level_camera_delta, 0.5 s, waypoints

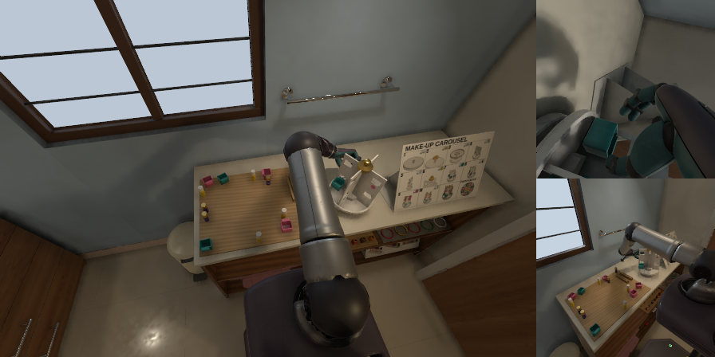R 382 745 620, 56 51 -65, 76 -1 65, 56, tips 15 11 124, 24 82 125, 7 82 125, -10 41 65, -22 39 59. Base. Head -11 52. Camera 852, 0 79 61, 100 0 0

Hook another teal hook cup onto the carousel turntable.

R370485531498512507502t500499500i500500500m500501500r500500500l500500500 B500500500 E501500
